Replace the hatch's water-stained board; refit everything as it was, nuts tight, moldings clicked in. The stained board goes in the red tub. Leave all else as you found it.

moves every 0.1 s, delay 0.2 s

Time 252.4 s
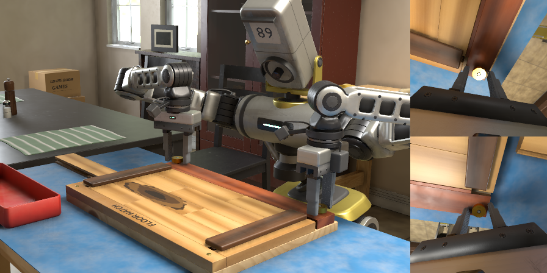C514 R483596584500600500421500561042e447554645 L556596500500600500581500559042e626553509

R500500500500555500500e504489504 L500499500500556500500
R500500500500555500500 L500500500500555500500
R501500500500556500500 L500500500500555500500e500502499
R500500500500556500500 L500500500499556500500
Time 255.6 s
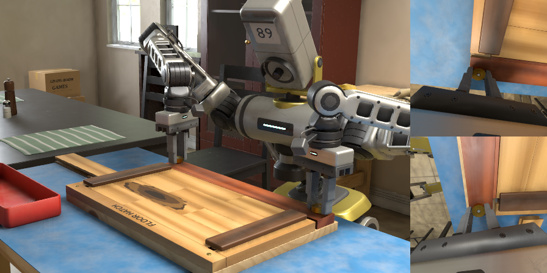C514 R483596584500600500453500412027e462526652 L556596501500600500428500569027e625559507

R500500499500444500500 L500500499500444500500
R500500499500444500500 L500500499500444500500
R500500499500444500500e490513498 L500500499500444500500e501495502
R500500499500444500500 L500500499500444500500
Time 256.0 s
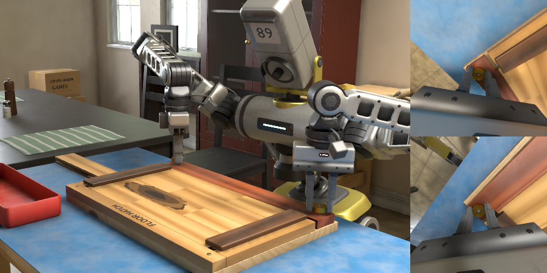C514 R483596584500600500534500406027e457533651 L556596501500600500400500493027e625558507

R500500499500444500500 L500500499500444500500
R500500499500444500500e492512498 L500500499500444500500
R500500499500444500500 L500500499500444500500
R500500499500443500500 L500500499500444500500e500494502
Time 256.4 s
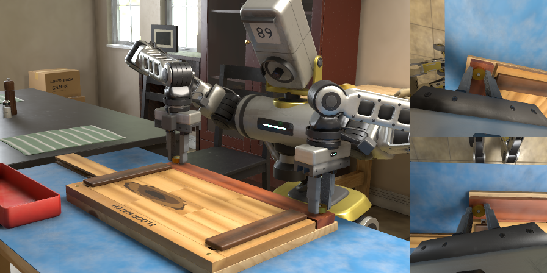C514 R483596584500600500592500462027e453538650 L556596501500600500438500421027e626557508

R500500498500443499500 L500500499500444500500
R500500498500444499500e495510497 L500500499500444500500
R500500498500444499500 L500500499500444500500
R500500499500444499500 L500500499500444500500
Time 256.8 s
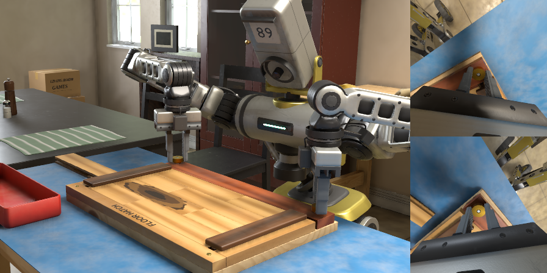C514 R482596584500600500590500544027e451543648 L556596501500600500517500402027e626555508

R500500499500444499500 L500500499500444500500e500495502
R501500499500444499500e496510497 L500500499500444500500
R501500499500444499500 L500500499500444500500
R501500499500444500500 L500500499500444500500
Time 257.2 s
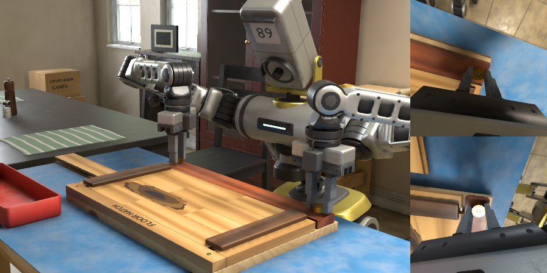C514 R482596584500600500528500596027e448548647 L556596501500600500585500447027e626554509

R501500499500445500500e497508496 L500500499500444500500
R501500499500445500500 L500500499500444500500
R501500499500444500500 L500500499500444500500e501495502
R501500499500444500500 L500500499500444500500
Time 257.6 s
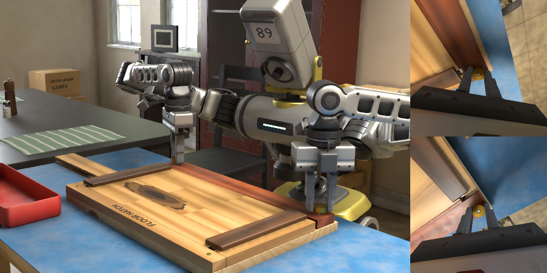C514 R482596584500600500447500585027e447552646 L556596501500600500596500527027e626553509

R501500499500444500500 L500500499500444500500
R500500499501446500500e498508496 L500500499500445500500e501494503
R500500499501463500500 L500500499500463500500
R500500500500485500500 L500500499500485500500
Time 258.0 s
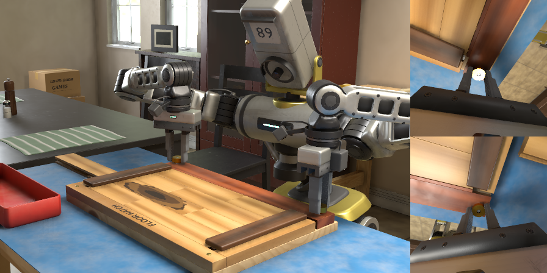C514 R483596584500600500402500519027e446557644 L556596501500600500545500590027e626551510

hold
hold
R500500499500500500515 L500500499500500500515
hold
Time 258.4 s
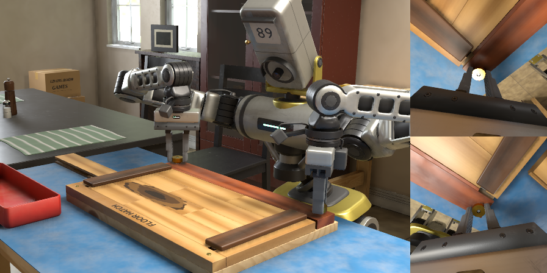C514 R483596584500600500400500505027e446557644 L556596501500600500532500595027e626550510

hold
hold
R500500501500502500500 L500500500500502500500
R500500500500519500500 L500500500500519500500
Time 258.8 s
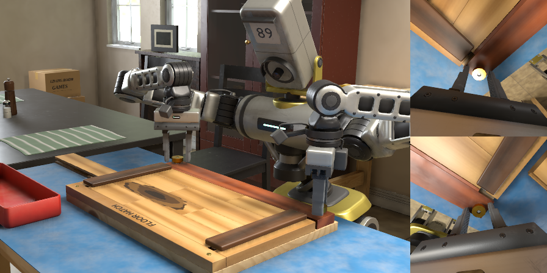C514 R483596584500600500400500505042e446557643 L556596500500600500532500595042e626550510

R500500500500541500500 L500500500500541500500
R500500500500552500500e503489504 L501500500500553500500
R500500500500555500500 L501500500500555500500
R501500500500556500500 L500500500500555500500e500502499
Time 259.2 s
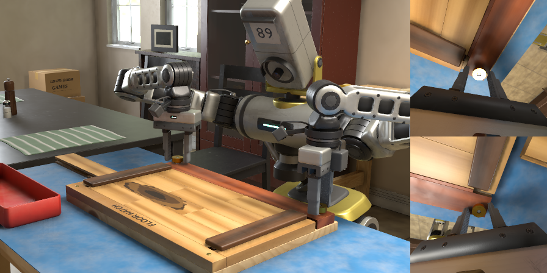C514 R482596584500600500415500553042e446555644 L556596500500600500574500567042e626552510

R500500500500556500500 L499501500500556500500
R500500500500555500500e503489505 L500500500500556500500
R500500500500555500500 L500500500500555500500
R500499500500556500500 L500500500500555500500
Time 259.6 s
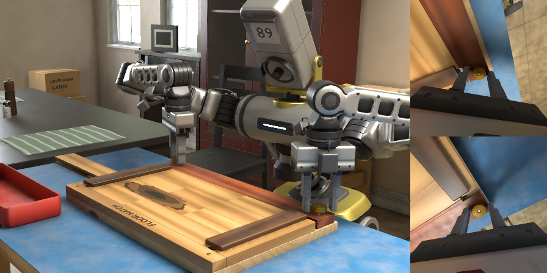C514 R483596584500600500483500598042e448550646 L556596500500600500599500490042e626553509

R500500500500556500500e504489504 L500500501500556500500e501502500
R500500500500555500500 L500500500500556500500
R500500501500555501500 L500499500500556500500
R500500500500556501500e506488504 L500500500500555500500
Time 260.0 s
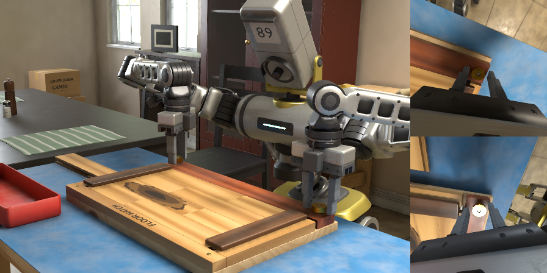C514 R483596584500600500562500579042e449546648 L556596500500600500559500419042e626555508

R500500500500556500500 L500500500500555500500e500501500
R500499500499555500500 L500500500500556500500
R500500500500555500500 L500500500500556500500
R500500500500555500500e507487502 L501501500500555500500
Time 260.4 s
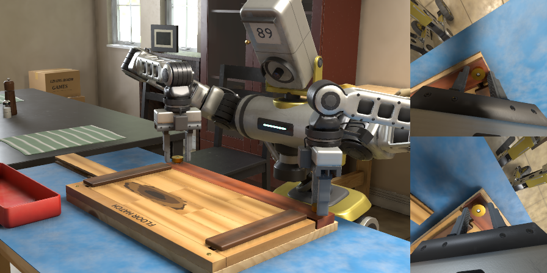C514 R482596584500600500600500507042e452541649 L555596500500600500479500402042e626556508

R500500499500556500500 L500500500500555500500
R500500500500556500500 L500500500500556500500
R500500500500555500500e510487503 L500500500500556500500e499500500
R500500500500555500500 L500500500500555500500
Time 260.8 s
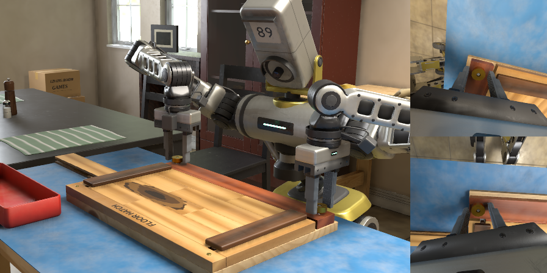C514 R483596584500600500572500430042e455536650 L556596500500600500413500450042e626558507

R500499500500556500500 L500499500500555500500
R500500500500556500500 L500500500500556499500
R500500500500555500500e513483501 L500500500500556499500e499500499
R500500501500555500500 L500500500500556500500
